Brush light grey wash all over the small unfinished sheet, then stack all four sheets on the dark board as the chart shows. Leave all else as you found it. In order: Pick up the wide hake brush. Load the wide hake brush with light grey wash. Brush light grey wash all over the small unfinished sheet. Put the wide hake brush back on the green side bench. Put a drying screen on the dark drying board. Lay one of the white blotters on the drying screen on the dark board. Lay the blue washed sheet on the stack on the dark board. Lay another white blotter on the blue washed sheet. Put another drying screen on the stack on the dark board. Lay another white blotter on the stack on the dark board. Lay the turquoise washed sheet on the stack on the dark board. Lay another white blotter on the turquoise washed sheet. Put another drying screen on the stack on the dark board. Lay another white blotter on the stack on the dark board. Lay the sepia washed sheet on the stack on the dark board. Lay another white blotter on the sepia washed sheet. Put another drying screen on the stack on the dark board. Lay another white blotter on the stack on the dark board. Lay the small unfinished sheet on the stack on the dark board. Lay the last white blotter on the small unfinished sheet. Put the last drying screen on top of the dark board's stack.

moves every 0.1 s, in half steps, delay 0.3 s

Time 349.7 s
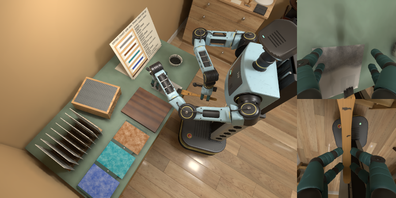C564 R608748375519598493535500594011t519487631i519514631m481514630r481487630e591696455 L531751410518595527553467579099t519558631i519442631m481442631r481558631e562707331

R516516562
R511536554
R507528531 Lm500499501
R504504512 Li500499500
R498478499
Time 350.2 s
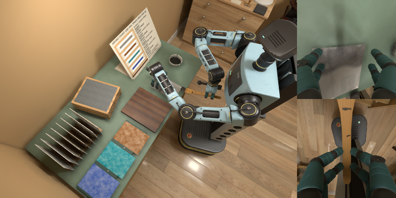C564 R613746380518598493535500594011t519487631i519514631m481514630r481487630e593696459 L531751410518594527553467578100t519558631i519442631m481442630r481558631e562708331

R490460494499500497500
R487460490
hold
Li500499501
hold
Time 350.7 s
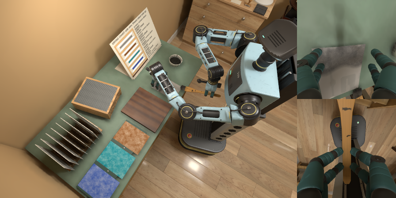C564 R612744381518598493535500594011t519487631i519514631m481514630r481487630e593694460 L531751410518594527553467578100t519558631i519442631m481442631r481558631e562707332

R499498497
Li500499500
hold
R488500497 L503498499
R469500492 L503476499
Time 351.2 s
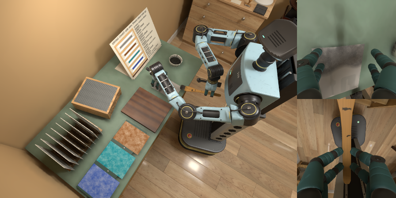C564 R611742381519598493535500594011t519487631i519514631m481514630r481487630e593694460 L531751410518595527553467578100t519558631i519442632m481442631r481558631e562707331

R450498486 L501446496503498497500
R439498480500502500500 L500414496
R435496478 L499392491i500500499
R434498478 L496380488i500501500
R430498480 L492380477
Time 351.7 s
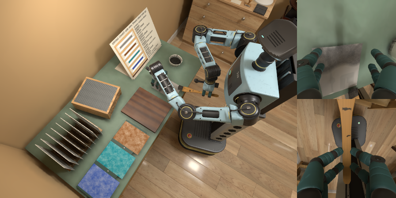C564 R605742379519598493535500594011t519487631i519514631m481514630r481487630e592693459 L531746410519594528552466578101t519558631i519441631m481441631r481558631e562706331

R427500483 L487386462
R422504490 L480400442
R416510500501502503500 L473416422e487460458
R407518512500502504500 L469428406e486454438
R398524523 L464438393e487446426
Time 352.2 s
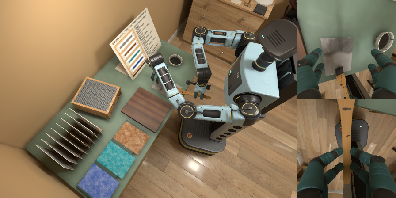C564 R591742375520598493536500593011t519487631i519514631m481514630r481487630e590692455 L529724405519594529551465578100t519558631i519442631m481441631r481558631e559697329

R410532526500500504500 L469450406e490448433
R439536518 L479468435
R470526511
R491504505
R494488509
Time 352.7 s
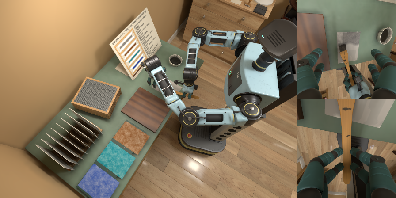C564 R574747378519598493536500593011t519487631i519514631m481514630r481487630e590693454 L522713388519594529552465578100t519558631i519442631m481441631r481558631e557689316

R486484514
R481496514
R485514511
hold
R499500504
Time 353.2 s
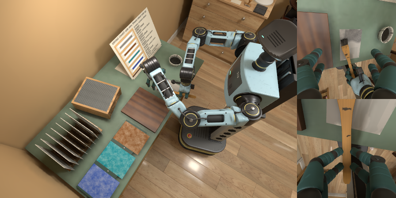C564 R571746380518598493536500593011t519487631i519514631m481514630r481487630e590693454 L522712386519594529552465578100t519558631i519442631m481441631r481558631e557688315

R496486505 L504498500
R487484512
R483496515
R487514512
hold
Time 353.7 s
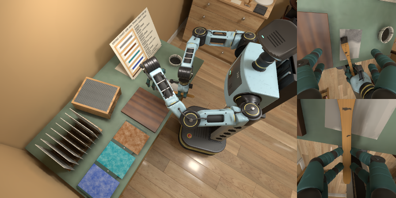C564 R569747381518598493536500593011t519487631i519514631m481514630r481487630e590692455 L522712386519594529552465578100t519558631i519442631m481441631r481558631e557688315

R499500504
R495486507
R485482511
R481496514
R485514511
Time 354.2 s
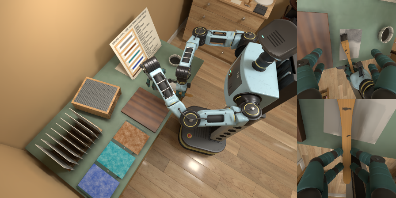C564 R567748383518598493536500593011t519487631i519514631m481514630r481487630e591693455 L522712386519594529552465578100t519558631i519442631m481441631r481558631e557688315

hold
R499500504
R516478509
R541460521
R566452533
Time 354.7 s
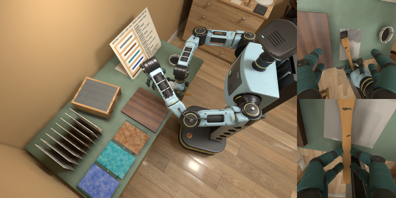C564 R564748385518598493536500593011t519487631i519514631m481514630r481487630e591693455 L522712386519594529552465578100t519558631i519442631m481441631r481558631e557688315

R583448540
R588446544499500497500
R592446546
R578454538500500496500
R552470525
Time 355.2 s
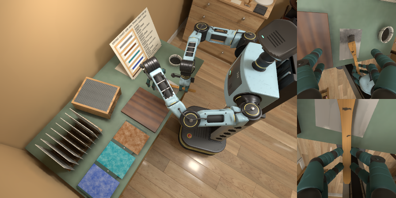C564 R575740390517598493536501593011t519487631i519514631m481514630r481487630e594690464 L522712386519594529552465578100t519558631i519442631m481441631r481558631e557688315

R527484513
hold
hold
hold
hold
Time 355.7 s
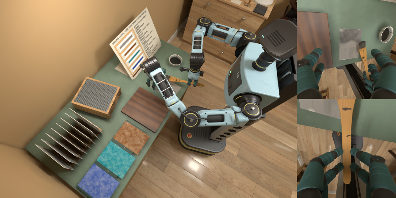C564 R584734395519598492536500593011t519487631i519514631m481514630r481487630e598688471 L522712386519594529552465578100t519558631i519442631m481441631r481558631e557688315

hold
hold
R504498500 L504498501
Rt499524488m501466478r501537473
hold
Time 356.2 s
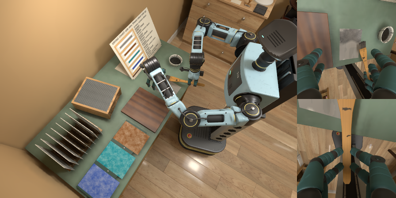C564 R584734395519598493536500593011t519487631i519514631m481514630r481487630e598688471 L522712386519594529552465578100t519558631i519442631m481441631r481558631e557688315

hold
hold
R482502529499484502500
R462504558499466502500
R443506583499452504500
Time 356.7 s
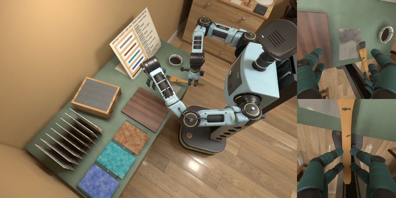C564 R584734395519598493536500593011t518487631i519514631m481515630r481487630e598688471 L522712386519594529552465578100t519558631i519442631m481441631r481558631e557688315

R435506592499446504500
R431506595500444506500
R431506597500444506500
R431506597500444506500
R430506599500444506500
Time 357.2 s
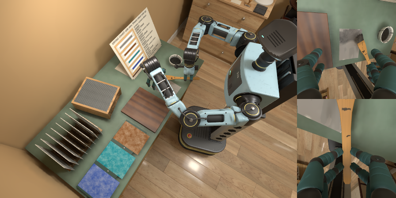C564 R575735408519598496510502599011t518487631i519514631m481515630r481487630e602688476 L522712387519594529552465578100t519558631i519442631m481441631r481558631e557688315

R430506599500444506500
R430506599500444506500
R431506597500444506500
R428508598500444506500
R428510598500444506500
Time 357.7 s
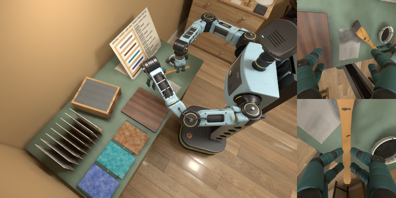C564 R561737427516599501474503596011t518487631i519514631m481515630r481487630e605687481 L522712387519594529552466578100t519558631i519442631m481441631r481558631e557688315

R428512598499444508500
R431514597499442508500
R431514595499442508500
R433518596501444507500
R435522592501446507500
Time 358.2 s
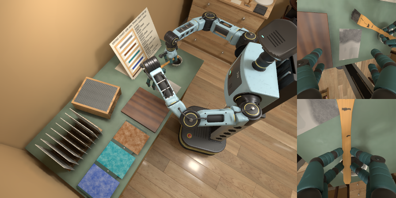C564 R547739446511599505441503580011t518487631i519514631m481515630r481487630e607686482 L522712387519594529552466578100t519558631i519442631m481441631r481558631e557688315

R449534574499456508500 L503500499
R465548550497468507500
R482560529494482509500
R492564514494492509500
R500560506
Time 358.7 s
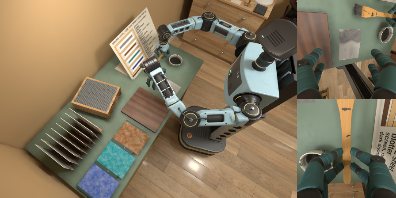C564 R535744462506600506418501557011t518487631i519514631m481515630r481487630e606687481 L522712387519594529552466578100t519558631i519442631m481441631r481558631e557688315

R502550501496500505500
R503532499497500503500
hold
R503506499
R503502499499500502500
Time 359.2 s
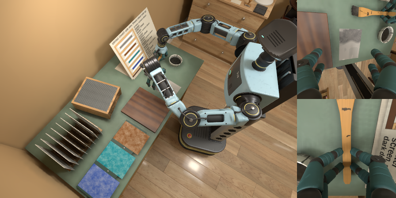C564 R534755463502600503416500554011t518487631i519514631m481515630r481487630e607692482 L522712387519594529552466578100t519558631i519442631m481441631r481558631e557688315

hold
hold
Rt500519492i500471485m500472485r500529482
Rt500507497i500489496m500490496r500511495
Rt500499500i500501500m500501500r500499500
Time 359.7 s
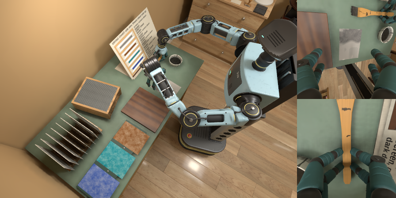C564 R534756463501600502416500554011t518487631i519514631m481515630r481487630e607692482 L522712387519594529552466578100t519558631i519442631m481441631r481558631e557688315

Rt500497500i500503500m500503500r500497500
Rt500495500i500505500m500504500r500495500
Rt500490499i500509499m500510500r500490500
Rt500489499i500510499m500508500r500492500
Rt500491500i500509500m500503501
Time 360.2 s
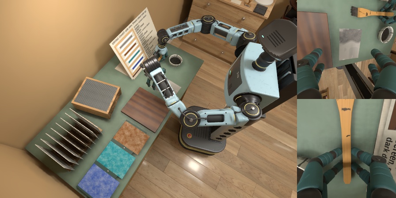C564 R534756463501600502416500554018t518483631i519517631m481518630r481484631e607692482 L522712387519594529552466578100t519558631i519442631m481441631r481558631e557688315

Rt500499500i500505500
Ri500500501
Rt500504499i500492498m500493498r500508498
Rt500510497i500481495m500483494r500517495
R503494499t500514496i500477492m500478492r500522493
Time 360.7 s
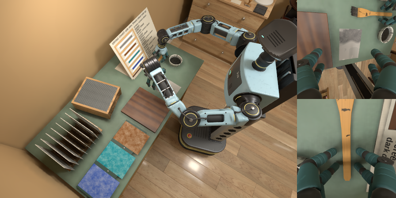C564 R534756463501600502416500554037t518474631i519527631m481524631r481476631e607692482 L522712387519594529552466578100t519558631i519442631m481441631r481558631e557688315

R503472499t500498502i500505502m500507502r500493502
R503446499m500514504
R503426499m500515504r500485504
R501416498m500507501r500493501
R503412499
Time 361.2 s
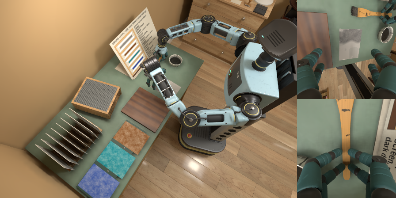C564 R534753463501600502416500554022t518479631i519518630m481518630r481483630e608691483 L522712387519594529552466578100t519558631i519442631m481441631r481558631e557688315

R501414498
R503436499
hold
hold
hold
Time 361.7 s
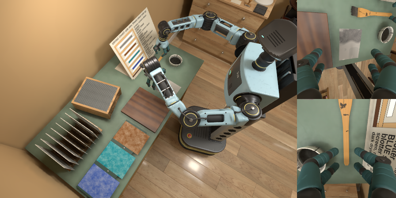C564 R534738464501600502416500554031t518476631i519524631m481524631r481476631e608685483 L522712387519594529552466578100t519558631i519442631m481441631r481558631e557688315

hold
hold
R508490501496514505500t500503500i500496500m500496501r500504501 L495516496496512505500t500495501i500504500m500504500r500496500
R515480506493528512500 L486534492490524509500
R520472508489540517500t500504499i500495499m500496499r500503499 L480548492487534512500t500496500i500504500m500504500r500496500
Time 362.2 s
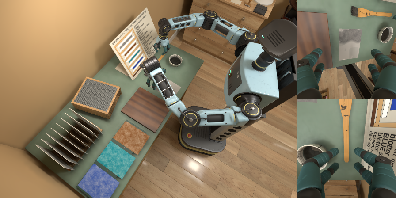C564 R534736463501600502416500554031t518476631i519524631m481525631r481476631e608684483 L522712387519594529552466578100t519558631i519442631m481441631r481558631e557688315

R523470512487546521500t500509497i500488496m500488496r500511496 L477552493486538514500t500498500i500503500m500503500r500497500
R525468512487548521500t500501500i500499500m500499500r500501500 L476548495485538516500t500491500i500513501m500513501r500486501
R523468512487550523500t500498501i500503501 L475544497485538516500t500498500i500504500m500503500r500496500
R524468510487548523500e555494535 L477538499485538516500t500502499i500498499m500498499r500502499
R523468512487548521500e556490533 L478532502485538516500i500494499
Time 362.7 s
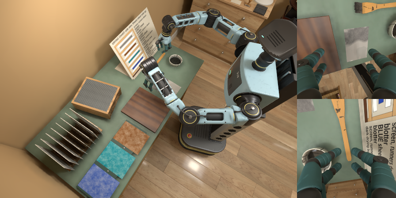C564 R537732465491600497431496572015t518484630i519515629m481516630r481484629e615684489 L518720385517597518568475569085t519551632i519449632m481449632r481551632e557688319

R525468512485548520500 L481526505486540518500t500503500
R525468512485548520500 L483522506486540518500
R526470510485548520500 L484516508487540516500
R524468510487548521500 L483512510485538516500r500501500
R523468512487548521500 L482506512485538516500
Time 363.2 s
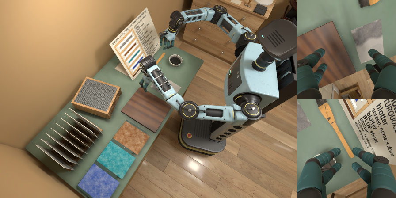C564 R541726467475597494458495591024t518480631i519520631m481520631r481480631e626683496 L514726386510599505585488551089t519553631i519448631m481447631r481552631e557687326

R523468512487548523500 L483502515485538516500
R523468512487548521500 L483500515485540516500
R523468512487548521500 L485496516485540516500
R522466511485548520500 L484492517485540516500e509476536
R522466511487548523500 L484490517487540516500
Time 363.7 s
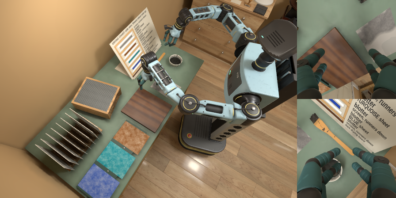C564 R545720470460592496489499599024t518480631i519520631m481520631r481480631e637683500 L510728388501600494596501528090t519553631i519447631m481447631r481553631e558685333

R522466509487548523500 L484488519487538516500
R522466509487548521500 L484486519487538516500
R522466509487548521500 L484484517485538516500
R520464510487548521500 L484482519485540516500
R520464508487548521500 L482480517485540516500
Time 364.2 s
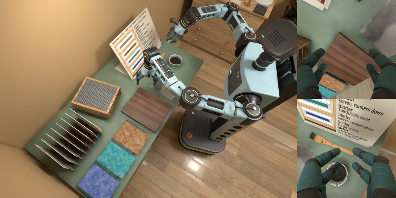C564 R548713473447585504521509597024t518480631i519520631m481520631r481480631e646681502 L506727392488598486599512502090t519553631i519447631m481447631r481553631e559681339

R520462508487548521500 L482480517485540516500
R524456510487548521500 L481480516487540516500
R525452512487546521500 L482480517487538516500
R520462508491534516500 L487484510491528511500
R513474505
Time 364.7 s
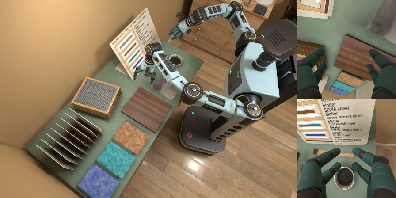C564 R552706475439578515548521585024t518480631i519520631m481520631r481480631e651681502 L502723396474595481594520474090t519553631i519447631m481447631r481553631e561679344

hold
L501498498499502502500
R501498498500502500500
hold
hold
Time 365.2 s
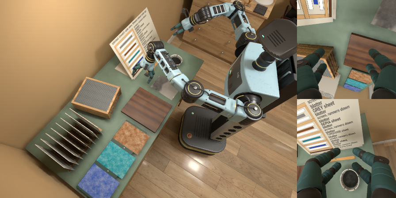C564 R554702477436574521558528576024t518480631i519520631m481520631r481480631e653680502 L500721397467593481589524462090t519553631i519447631m481447631r481553631e561678345

hold
hold
hold
R501498496 L502500494
R502498494
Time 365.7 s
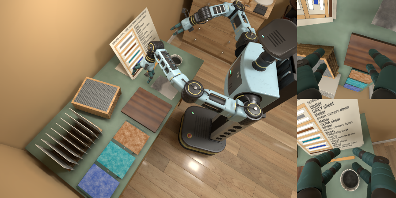C564 R554702477437574522559528576024t518480631i519520631m481520631r481480631e653680502 L500721398467592481589524462090t519553631i519447631m481447631r481553631e561678345

hold
hold
hold
L501498496
hold
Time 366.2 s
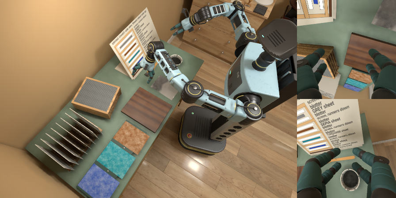C564 R554702477437574522559528576024t518480631i519520631m481520631r481480631e653680502 L500721397467592481589524462090t519553631i519447631m481447631r481553631e561678344

hold
B501502499
B503509497
B506520493
B510531489
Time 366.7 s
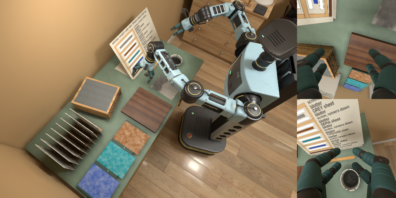C564 R554702477437574521559528576024t518480631i519520631m481520631r481480631e653680502 L500721397467592481589524462090t519553631i519447631m481447631r481553631e561678344

B514540486
R497498492 B517548483
B519555480
B521561478
B523565477
